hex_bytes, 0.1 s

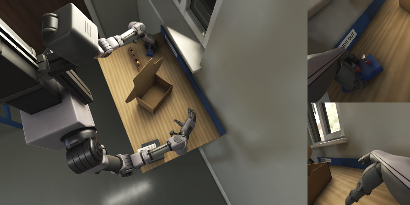R 148 1138 345, -21 60 77, 79 -35 50, 96, tips 15 -12 123, 26 105 124, 5 106 125, -16 106 122, -40 102 103. L -66 1210 916, 0 100 -1, -99 0 14, 42, tips 16 -18 124, 23 -75 125, 5 -75 125, -13 -74 121, -34 -73 110. Base. Camera 2026, -3 93 36, 100 3 0

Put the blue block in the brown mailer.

8008008008008008000008008008008008008008008008008008008008008008008027FB7A0800800800B8D800800800800800800800800800800800800800800800800800800
